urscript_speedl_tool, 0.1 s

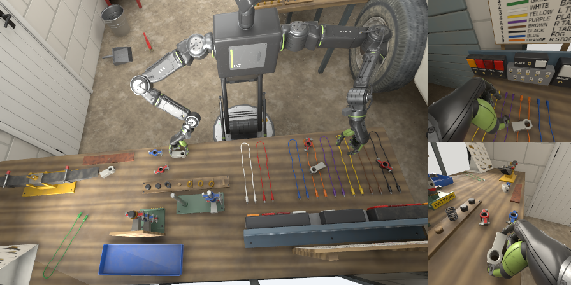R -312 1143 454, 1 86 -51, -100 -1 -3, 46, tips 15 8 125, 15 94 126, 7 43 65, -9 41 57, -21 40 52. L 454 952 371, -37 89 -28, -61 0 79, 24, tips 15 -20 124, 15 -74 125, 7 -43 74, -10 -41 65, -21 -40 59. Base. Camera 1167, -10 91 41, 99 11 0

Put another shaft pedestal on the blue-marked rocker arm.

speedl(in_tool([0.054, -0.011, -0.064, 0.09, -0.02, -0.15]), a=5) # right
rq_move(173) # right
set_thumb([0.000, 0.000, 0.000]) # right
set_index([0.000, 0.000, 0.000]) # right
set_middle([0.000, 0.010, -0.015]) # right
set_ring([-0.010, 0.008, -0.004]) # right
set_little([0.000, 0.000, 0.000]) # right
speedl(in_tool([0.000, 0.000, 0.000, 0.00, 0.00, 0.00]), a=5) # left
rq_move(190) # left
set_thumb([0.000, 0.000, 0.000]) # left
set_index([0.000, 0.000, 0.000]) # left
set_middle([0.000, 0.000, 0.000]) # left
set_ring([0.000, 0.000, 0.000]) # left
set_little([0.000, 0.000, 0.000]) # left
set_base([0.000, 0.000, 0.00])
